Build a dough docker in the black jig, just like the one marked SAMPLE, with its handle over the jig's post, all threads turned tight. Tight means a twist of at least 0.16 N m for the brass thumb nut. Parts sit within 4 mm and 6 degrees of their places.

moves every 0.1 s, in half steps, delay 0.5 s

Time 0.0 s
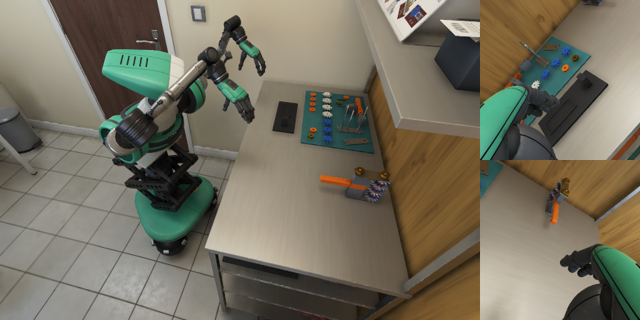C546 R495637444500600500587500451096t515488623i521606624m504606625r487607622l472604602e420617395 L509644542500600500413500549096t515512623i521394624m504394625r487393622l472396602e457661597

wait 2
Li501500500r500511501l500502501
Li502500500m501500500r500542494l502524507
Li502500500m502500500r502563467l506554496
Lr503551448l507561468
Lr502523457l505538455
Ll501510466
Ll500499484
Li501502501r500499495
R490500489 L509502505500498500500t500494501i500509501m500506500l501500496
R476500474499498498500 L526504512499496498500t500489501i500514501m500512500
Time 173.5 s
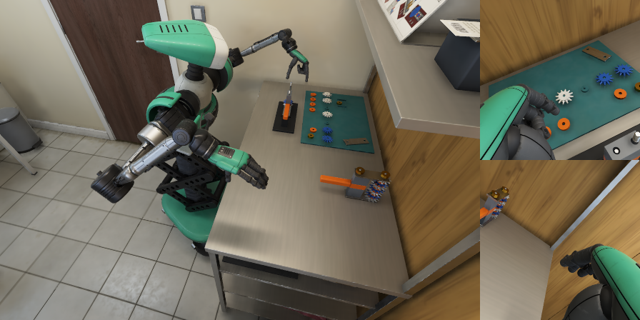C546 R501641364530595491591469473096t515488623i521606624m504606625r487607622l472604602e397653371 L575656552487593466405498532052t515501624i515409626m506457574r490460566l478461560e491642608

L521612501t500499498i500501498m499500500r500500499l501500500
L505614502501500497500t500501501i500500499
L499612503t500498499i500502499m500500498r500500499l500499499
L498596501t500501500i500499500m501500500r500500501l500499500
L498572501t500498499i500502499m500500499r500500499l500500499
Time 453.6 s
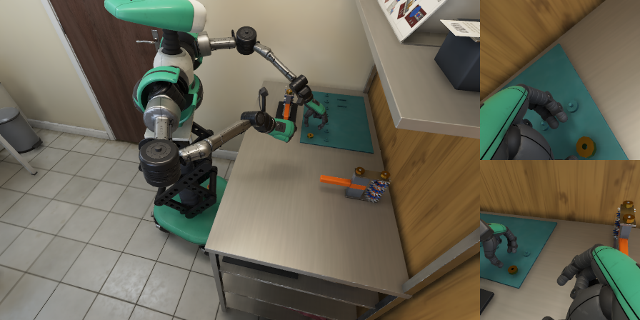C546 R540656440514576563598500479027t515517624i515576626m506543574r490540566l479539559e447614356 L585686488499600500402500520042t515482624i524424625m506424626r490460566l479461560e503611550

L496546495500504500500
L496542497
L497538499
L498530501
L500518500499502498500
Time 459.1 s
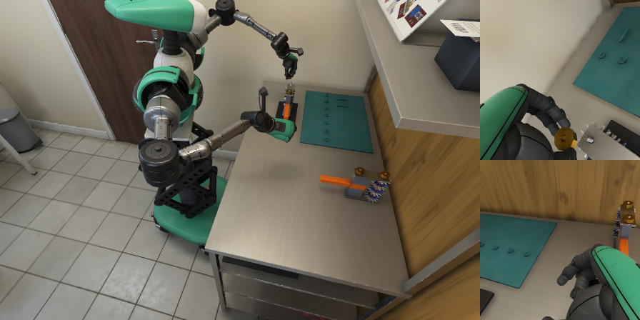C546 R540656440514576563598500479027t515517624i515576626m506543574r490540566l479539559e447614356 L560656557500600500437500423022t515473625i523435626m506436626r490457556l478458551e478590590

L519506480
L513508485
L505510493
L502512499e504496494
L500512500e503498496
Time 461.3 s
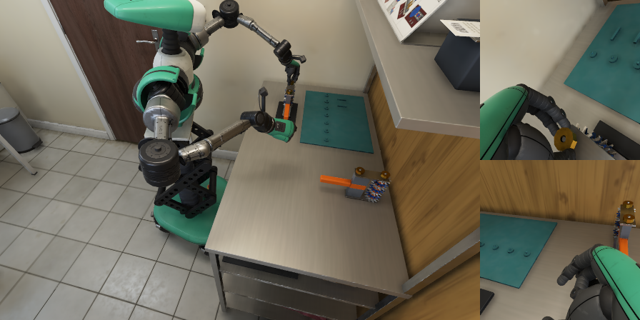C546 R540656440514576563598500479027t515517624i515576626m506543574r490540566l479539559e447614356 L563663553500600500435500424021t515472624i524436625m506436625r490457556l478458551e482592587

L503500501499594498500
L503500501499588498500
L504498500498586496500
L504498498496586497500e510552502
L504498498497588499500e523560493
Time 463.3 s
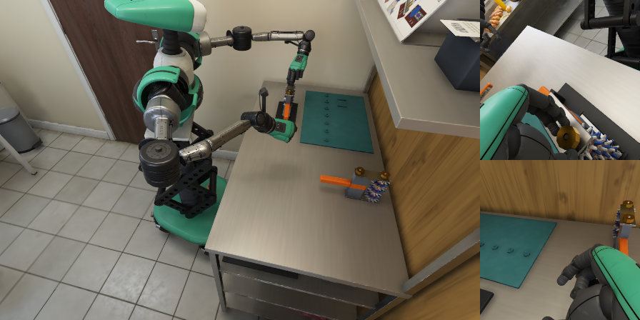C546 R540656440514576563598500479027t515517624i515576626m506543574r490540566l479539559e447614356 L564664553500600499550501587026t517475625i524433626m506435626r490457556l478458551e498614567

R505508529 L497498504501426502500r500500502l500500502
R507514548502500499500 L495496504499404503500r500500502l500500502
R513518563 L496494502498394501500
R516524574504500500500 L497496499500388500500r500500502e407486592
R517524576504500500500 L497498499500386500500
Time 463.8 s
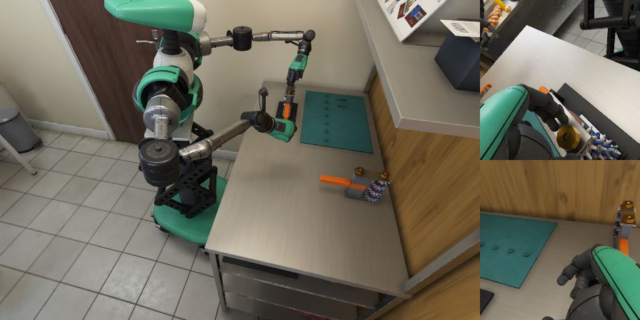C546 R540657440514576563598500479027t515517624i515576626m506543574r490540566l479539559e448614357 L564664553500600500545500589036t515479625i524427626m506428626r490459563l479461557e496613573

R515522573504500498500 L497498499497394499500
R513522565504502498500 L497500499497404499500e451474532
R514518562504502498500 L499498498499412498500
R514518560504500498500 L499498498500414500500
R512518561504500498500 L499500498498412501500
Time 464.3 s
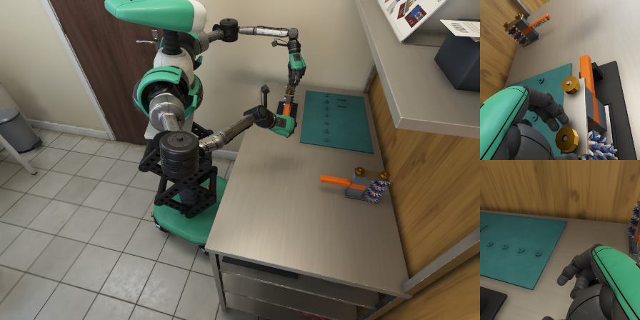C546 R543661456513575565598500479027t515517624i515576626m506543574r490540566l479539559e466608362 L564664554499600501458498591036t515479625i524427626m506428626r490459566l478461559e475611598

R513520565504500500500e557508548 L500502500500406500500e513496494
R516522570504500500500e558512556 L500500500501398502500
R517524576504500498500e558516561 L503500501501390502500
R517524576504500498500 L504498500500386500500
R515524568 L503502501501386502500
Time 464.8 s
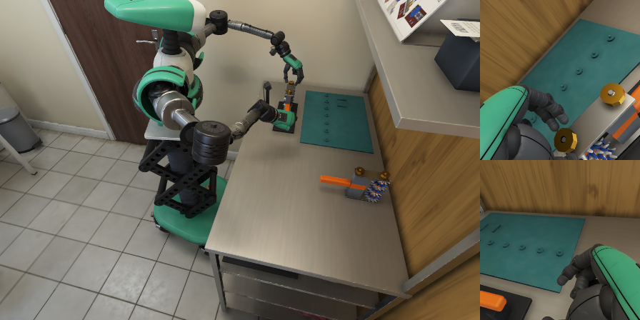C546 R547667473514573567598500479027t515517624i515576626m506543574r490540566l479539559e482610373 L563664553500600500405500530036t515479625i524427626m506428626r490459566l478461559e468605602

R513514554504502498500 L502500499501386502500e573490425
R508510534 L500502500502386504500
R502504514502500499500 L498500501502386504500e565500413
L497500499500386504500
L496502497500386504500e550502407
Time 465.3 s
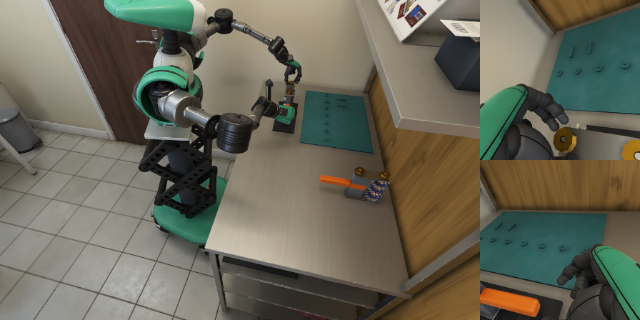C546 R551673492514570570598500480027t515517624i515576626m506543574r490540566l479539559e497614388 L563664553501600499420500441036t515479625i524427626m506428626r490459566l478461559e480603592

L496504497500388504500e543492401
L500498500499388503500e537498402
L500498500499400503500t500494500i500507500m500506500
L498502501499422503500e519522429
L498502501500462500500t500495500i500507500m500506500e509498458
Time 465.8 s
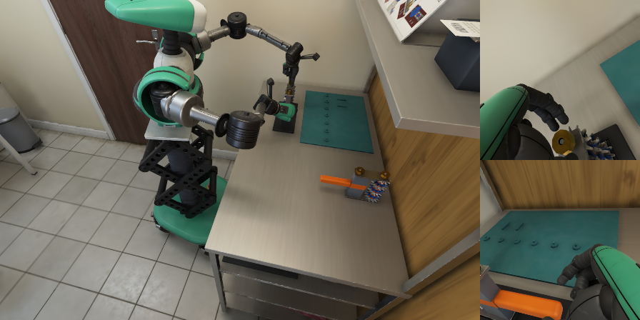C546 R552675498515569570598500479027t515517624i515576626m506543574r490540566l479539559e499616392 L564664554501600500509500400036t515479625i524427626m506428626r490459566l478461559e496603571

L501494502501512497500t500495500i500507500m500506500
L499496503499556498500t499495500i500507500m500501500e487450533
L499498503499588498500t499497499i500503499m500503499
L500498500502606499500t500490497i499505498m500505497r500500498l501500499
L499498498502612499500t501483494i499506497m500508496r500500497l501500497
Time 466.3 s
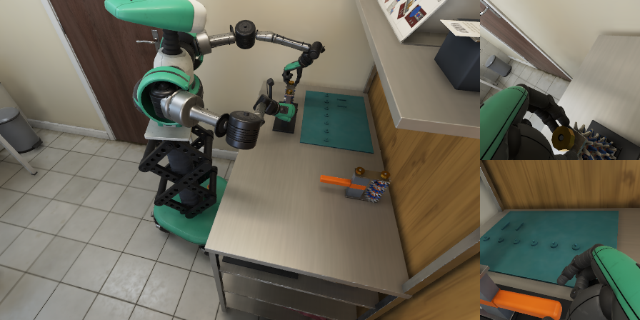C546 R553675498515569570598500479027t515517624i515576626m506543574r490540566l479539559e499616392 L563664554499600500581500441026t515474625i524433626m506433626r490459566l478461559e502605551

L497498499499614498500t501481494i498508497m500508496e455476591
R498498501 L498496501499612498500m500509497r500500497l500500497e449496600
L501494502499612498500r500500497
L501494502499612498500t499483495i499508498l500500498
L501494502499612498500m500508497r500500497l501499498e432524593
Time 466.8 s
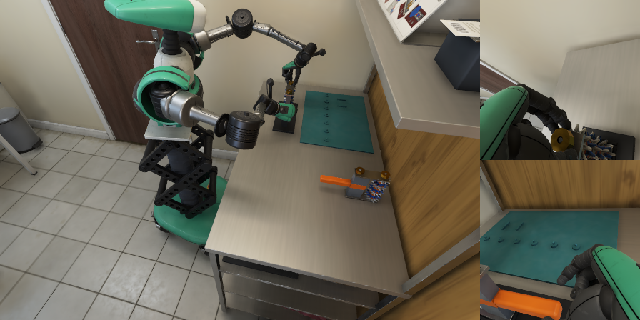C546 R552675498515569571598500479027t515517624i515576626m506543574r490540566l479539559e499616392 L564664554500600500528500404021t516473625i524437626m506435625r490459565l479461559e496591564

L499492503500612496500
L499492503500610496500t498482495r500500497l500499498e434528570
L499492503499606498500e441520553
L502492504499600498500e456518537
L504492503498592496500r499499498l500499499
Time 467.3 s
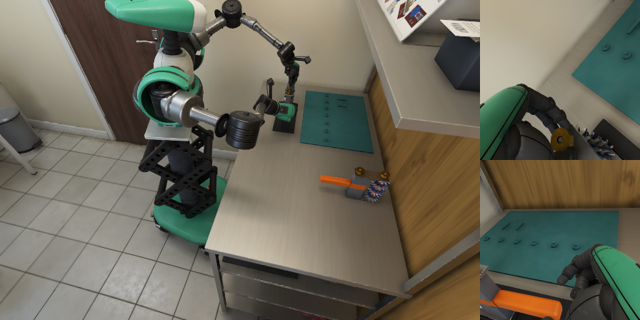C546 R552675498515569571598500479027t515517624i515576626m506543574r490540566l479539559e499616392 L564664553499600500433499425020t517472624i524438625m506436625r491460561l479460555e481592588

L504490503498584496500
L502490504496582497500
L502490504496584497500r500498499l500500499e512552501
L504488503496586497500e525560492
L502490504497596499500e541550475
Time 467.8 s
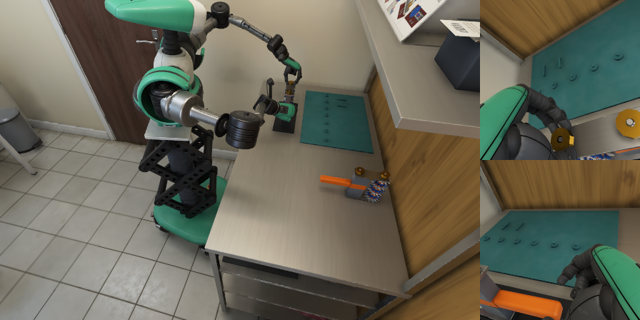C546 R552675498515569570598500479027t515517624i515576626m506543574r490540566l479539559e499616392 L563665553499600501401499511020t516472624i524437626m506435626r491460558l479459552e469598600

L502490504499606498500e562530454
L501490502498612496500e580520435
L501490502497612499500t499487496i499507498m500508497e587512413
L500492500497610499500t500495499i500503499m500503499e589506395
L500494500497606499500t500501500i500499500m500499500e586502374
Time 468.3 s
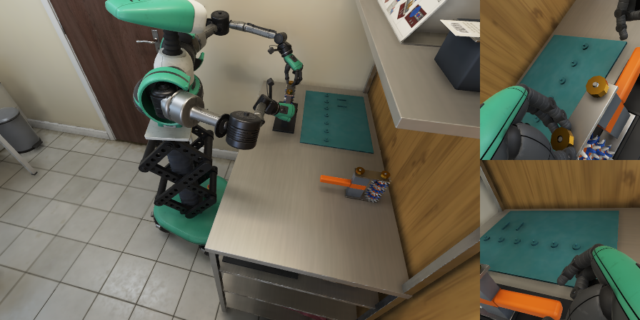C546 R552675498515569570598500479027t515517624i515576626m506543574r490540566l479539559e499616392 L563665553499600501436499577020t516471624i524437626m506435626r490457556l478458551e473610599

L497494499498574501500t500501500
L496494497501532502500t499501500i499498500m500498500
Lt499501500i500497500m500497500
Lt499503500i500494500m500495500r500501501l500500501
L500498500500500500500t498506499i500493499m500495499r500502504l500501504
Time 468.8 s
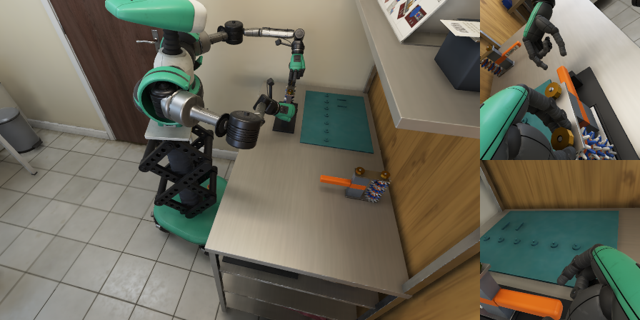C546 R553675499515569570598500479027t515517624i515576626m506543574r490540566l479539559e499616392 L563665554501600500528500596021t516472625i524437626m506434626r490457556l478458551e494613577

Ll501503504
L500500500t499502500r500501507l500501504
R499500503 L498500501500494500500i500499500l500500502
R502508513 L499500503500458500500r500500504l500500502
R505518524 L499498503499418503500t500499500m500501500r500500502
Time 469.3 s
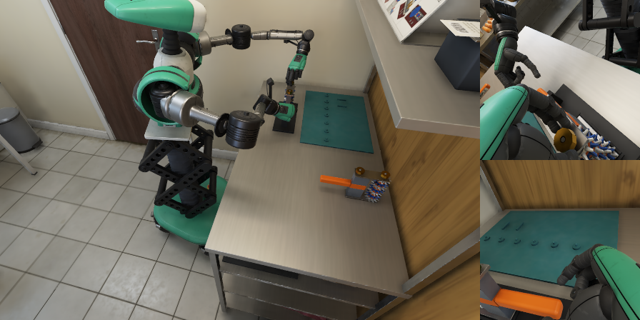C546 R552675499515569570598500479027t515517624i515576626m506543574r490540566l479539559e499616392 L563664554500600500550500587031t517476625i524431626m506430626r490458556l478459551e497613570

R507526532 L499498503499394503500r500500502l501500502e415496614
R506528535 L498498501498388501500
R504528522 L497496499498386501500l500500502
R502526508t500502500i500497500 L498498496498386501500e419478566
R500516500t500505500i500494500 L500498496498396501500l500500501
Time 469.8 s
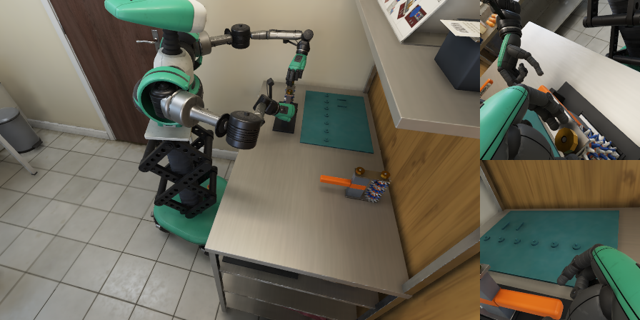C546 R553676500515569571598500479027t515517624i515576626m506543574r490540566l479539559e500617394 L563664554500600501532499595037t515480625i524427625m506427625r490459564l478460556e491614581

L499498498499406498500l501500501
Rt500505500i500494500 L500500500499412498500
Rt500504500i500494500 L500500500500412500500
Rt500504500i500494500 L502500499498412501500
Rt500504500i500494500 L502500499500406500500e517498489
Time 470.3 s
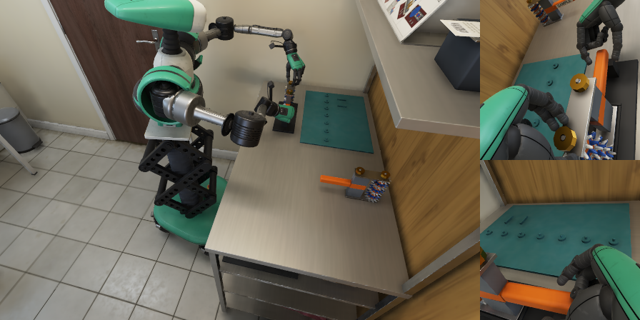C546 R554683506515569570598500479026t515518624i515575626m506543574r490540566l479539559e502622400 L563664554499600501438499579036t515479625i524427625m506428625r490459566l478461559e471609600

Rt500504500i500500499 L502502499501396502500
Rt500504500i500501500 L502500499501388502500
Rt500505500 L504496500501386502500e568484443
Rt500501500i500498500 L501500502501386502500
Rt501507498i501491498m500500499r500500498l500500499 L500500500501386502500e574484420
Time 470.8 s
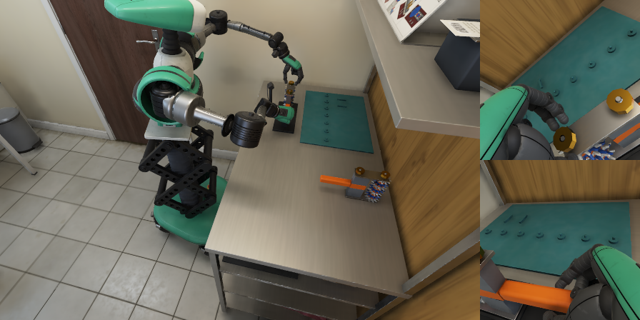C546 R554683506515569570598500479014t515525624i515566626m507543574r490540566l479539559e502622400 L563664553500600499401500511036t515479625i524427625m506428625r490459566l479461560e469606601

Rt501513496i502485495m500500497r500500497l501500497 L497504499502386504500
Rt502516495i503483495 L500500500502386504500e563504414
Rt502517495i503483495m500500497r500500497l501501497 L497504499500386504500e556510413
Rt501517495m500500497r500500497 L497502499500386504500e550496405
Rm500500497r500500497l500500498 L497502499500388504500e542486399
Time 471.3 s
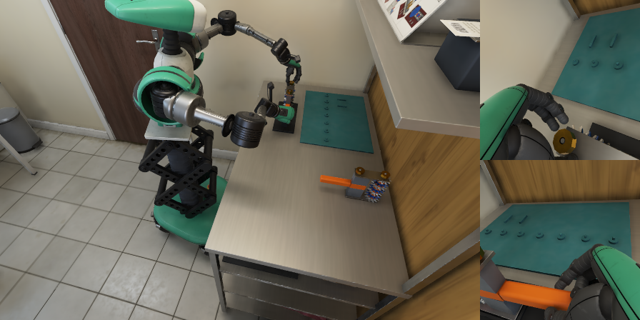C546 R554683506515569570598500479011t515529625i515566626m507543574r490540566l479539559e502622400 L564664554501600499436500423036t515479625i524427625m506428625r490459566l479461560e485603588

Rm500500497r500500497l500500498 L499498498499390503500t500498500m500501500e533502406
L499498498501404502500t500494500i500504500m500505500e523522420
Rm500500497r500501497l500501498 L498500501499426503500e517516430
L499500503500472500500t499495500i500504500m500505500
Rm500500497r500501498l500501498 L501496502499522498500i500504500m500505500e495468507
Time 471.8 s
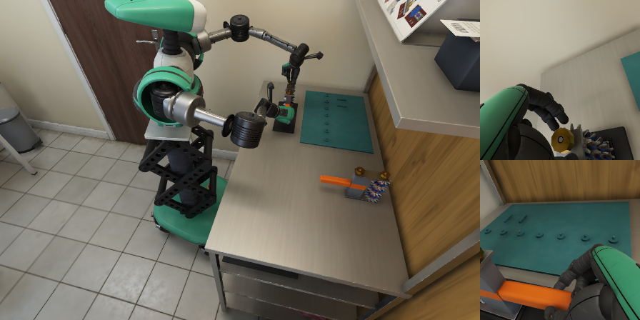C546 R554683506515569570598500479008t515530624i516563625m507544569r490540562l479540555e502622400 L564664554500600500533500405036t515479625i524427625m506428625r490459566l479461560e498603565

L498498501499566498500t500501500i500504500m500501500
Rm500501498r500501498l500501499 L500498500501594497500t500501500i500504501
L501498502501608497500i500502500
L500498500500612500500t500492498m500504498r500500499l500500499
Rt502517495r499501499 L497498499500612500500t501486496i499504498m500507497r500500497l500500497e457472581
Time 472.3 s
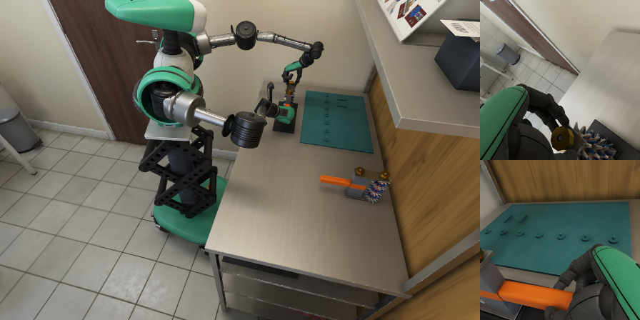C546 R554683506515569570598500479008t515530624i516564625m507544565r490541558l479541552e502622400 L564664554500600500579500439026t515473625i524432625m506433626r490459566l479461560e502603553

L497498499500612500500t501480495i499506498m500509497e451496592
L498496501499612498500t500482495m500509497r500500497l501500497
L498496501499610498500r500500497
L498496501499610498500l501499498e433528590
L499494503498612496500r500500497l500500498
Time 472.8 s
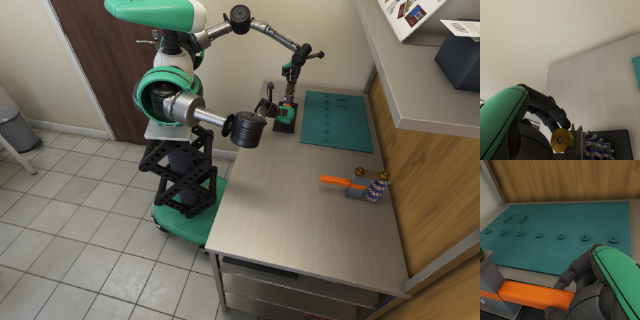C546 R554683506515569570598500479009t515530624i516564625m507545563r490542556l478542551e502622400 L564664554500600500503500400023t516473625i524436625m506434625r490459566l479461559e493590570

L500494504498610496500t498483495l500500498e433528568
L500494504499604498500r500500497l500500498
L502494504499596498500
L502492504498588496500
L502492504498582496500t498484495r499499498l500499499
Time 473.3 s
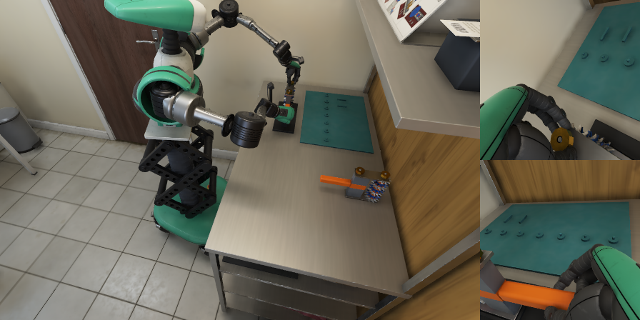C546 R554683506515569570598500479009t515530624i516564625m507545563r490543556l478542551e502622400 L563665553499600500417499444021t517472624i524436625m506435625r490460561l479460555e477595593

L502492504497582499500
L504492503497582499500e514546498
L504490503497584499500m499510496r500498499l500499499e526556490
L502492504497592499500
L499492503497602499500
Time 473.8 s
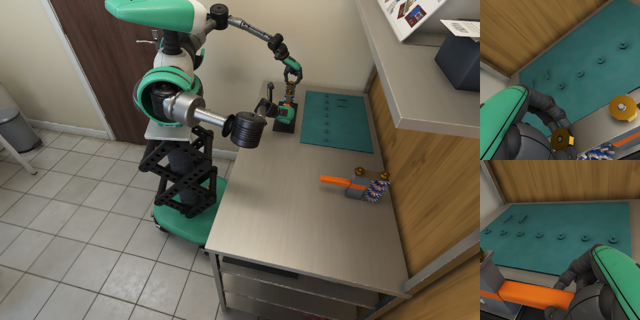C546 R554683506515569570598500479009t515530624i516564625m507545563r490543556l478542551e502622400 L563665553500600501404499529021t517471624i524436625m506434625r490460558l479460553e468601601

L501492502497608499500
L501492502497610499500t498488496i499505498m500508497
L501494502497608499500t499495499i500502499m500503499e592502396
L500496500498604501500t500501500i500499500m500500499
L499494498498574501500t500502500m500499500
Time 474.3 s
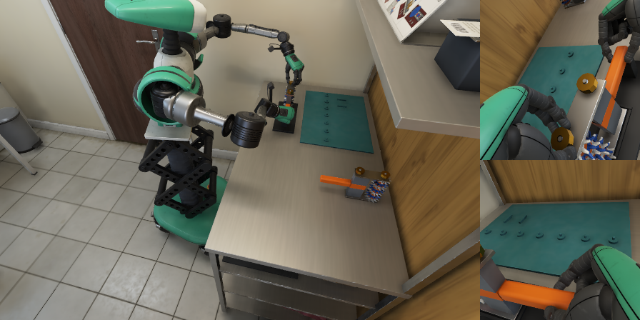C546 R554683506515569570598500479009t516530624i516564625m507545563r490543556l478542551e502622400 L563665554500600502452499588021t517471624i524436625m506434625r490457556l478458551e476612597

L496496497499534503500t500502500i500499500m500499500
Lt499501500i500498500m500498500
Lt499504500i500495500m500495500r500501501l500500501
Lt498506500i500495500r500503503l500502504
Lt498504500r500502506l500501503
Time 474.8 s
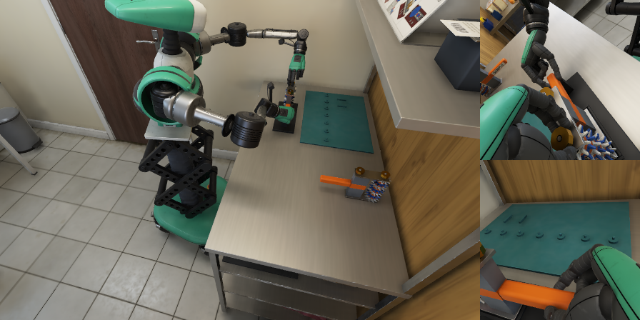C546 R554683506515569570598500479009t516530624i516564626m507545563r490543556l478542551e502622400 L563665554501600500543499590024t518472624i524434625m506433626r490457556l478458551e496614572

Lm501499500l501502505
L500498500500482500500r500500503l500500503
L500498500501444502500r500500502l500500503
L498498501501410502500r500500502l500500502e427496611
L496498502498394501500r500500502
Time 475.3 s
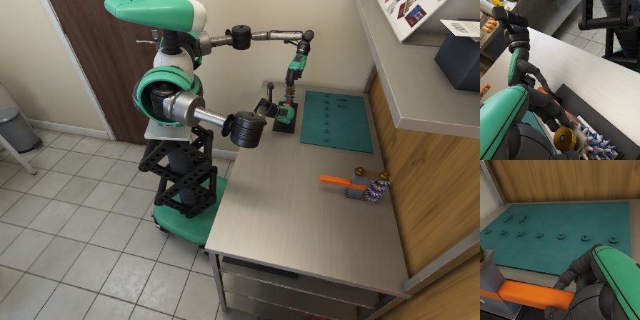C546 R554683506515569570598500479009t516530624i516564626m507545563r490543556l478542551e502622400 L563664554500600500550500587035t516478624i524429625m506428626r490459558l478459553e497614570

L496496500498388501500r500500502
L499498498498386501500r500500502l501500501e414484579
L500498496498390501500
L498498496497400499500
L499498498499408498500l500501501
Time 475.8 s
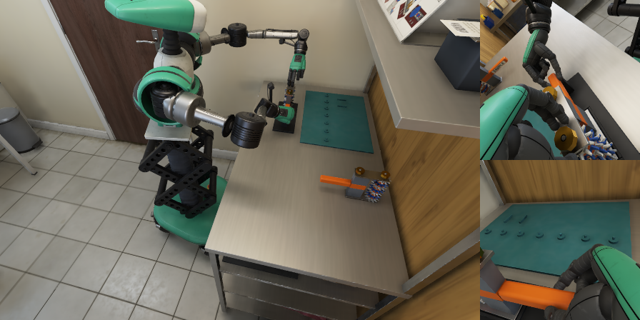C546 R554683506515569570598500479009t515530624i516564626m507545563r490543556l478542551e502622400 L563665554500600501508499600036t515479625i524428625m507427626r490460564l478460558e485613588

L500500500500412500500
L502500499500412500500e496474500
L502500499500412500500e506488495
L502498499500402500500
L502502499499392503500
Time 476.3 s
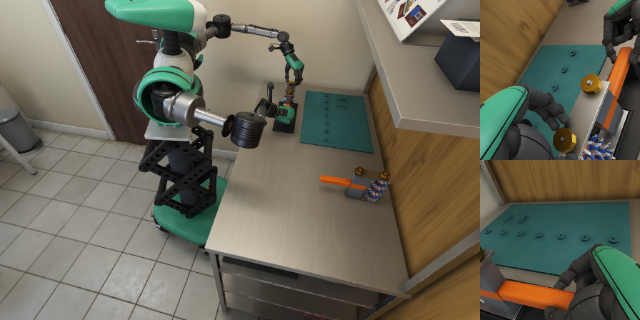C546 R554683506515569570598500479009t516530624i516564626m507545563r490543556l478542551e502622400 L563664554500600500423500564036t515479625i524428625m507427626r490460566l479460559e468609602

L504498500500388500500
L503500501501386502500
L500500500502386504500e574492429
L500502500502386504500e572484419
L500502500502386504500
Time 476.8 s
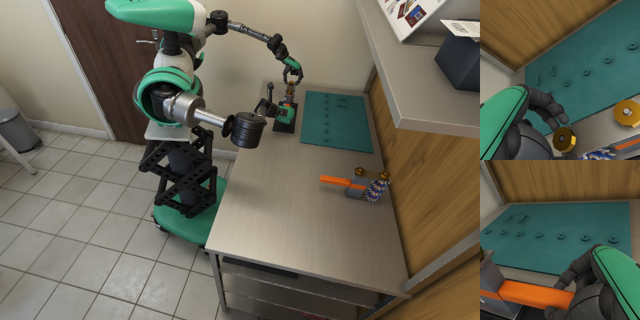C546 R554683506515569570598500479009t516530624i516564626m507545563r490543556l478542551e502622400 L563665553500600499401500487036t515479625i524428625m507427626r490460566l479461560e472605599

L498502501502386504500
L496504497500386504500e552504410
L497502499500386504500e546486402
L497498499499388503500e540488403
L497498499499392503500t500497500i499502500m500504500
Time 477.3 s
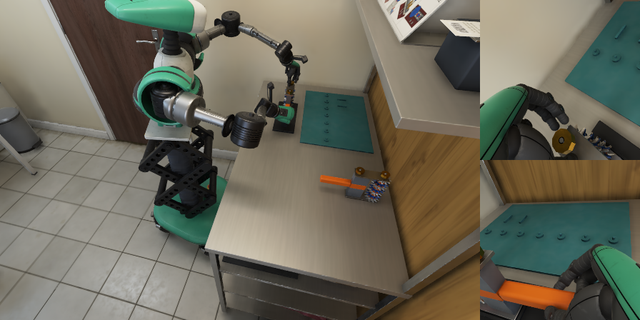C546 R554683506515569570598500479009t515530624i516564626m507545563r490543556l478542551e502622400 L564664554501600499458500409036t515479625i524428625m507427626r490460566l479461560e489603582

L498500501501410502500t500494500i499505500m500506500e524522422
L498504501501438502500m500506500e515510435
L503496501500488500500t500495500i500504500m500506500
L500496500499536498500t500495500i500504500m500506500e493462519
L498498501499576498500t500498500i500504500m500501499
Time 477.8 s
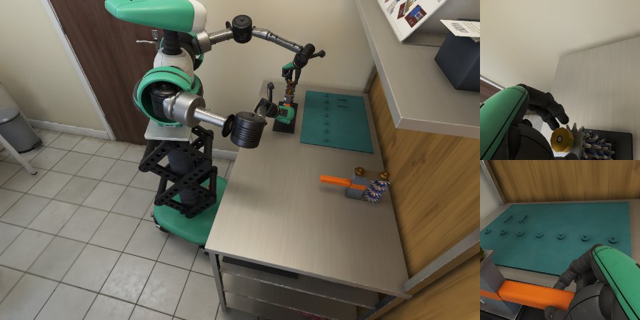C546 R554683506515569570598500479009t516530624i516564626m507545563r490543556l478542551e502622400 L564664554500600500556500417036t515479625i524428625m507428626r490460566l479461560e501604559

L498498501499598498500t500496499i500501500m500503498
L500498500500610500500t500489497i500502499m499507497r500500498l500499498e464440564
L500498500502612499500t500484495i499506498m499509497r500500497l501500497e460456573
L498498501501612497500t499483495m500509497l501499497e451482592
L498496501499612498500t499482495i499506499m500509497r500500497l501499497e448502599
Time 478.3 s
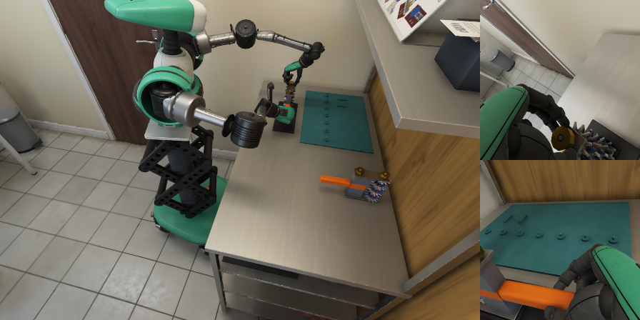C546 R554683506515569570598500479009t516530624i516564626m507545563r490543556l478542551e502622400 L564664554500600500569500428024t516473625i523434625m507434627r490460566l479461560e500599556

L499494503499612498500r500500497
L498496501499612498500l500500498
L498496501499610498500r500500497l500500498e430526589
L499494503499610498500
L500494504499608498500t498483494m500510496r500499497l500499498
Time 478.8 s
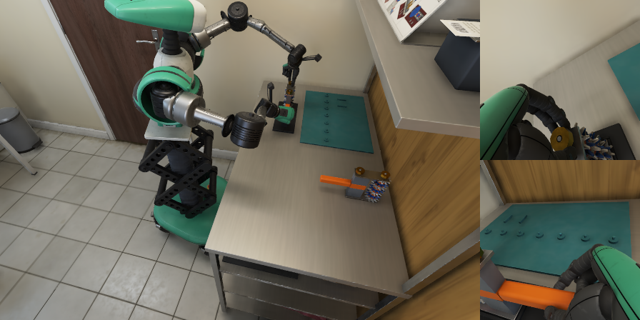C546 R554683506515569571598500479009t516530624i516564626m507545563r490543556l478542551e502622400 L564665553500600500477500403020t517471624i523436625m506435625r490460563l479460557e489591577

L499494503498604496500e448522545
L502494504498594496500
L502492504498586496500t497483495r500499499l500499498
L502492504497582499500
Re500500500 L503492501497580499500e506540504
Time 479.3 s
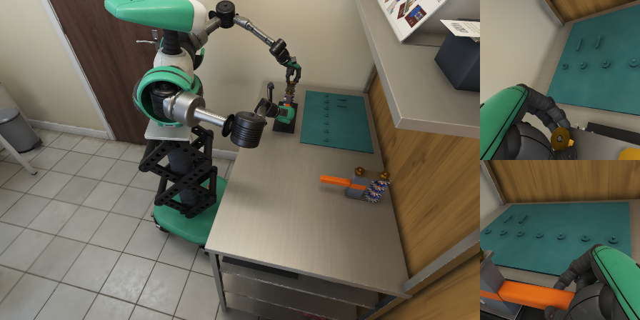C546 R554683506515569570598500479009t515530624i516564626m507545563r490543556l478542551e502622400 L563665553499600500406499467020t517471625i523436625m506435626r490460559l479460554e473597597

L503490501497582499500r499499499e518552496
L502490504497586499500e531554485
L502492504497596499500
L501492502497604499500
L501492502497608499500
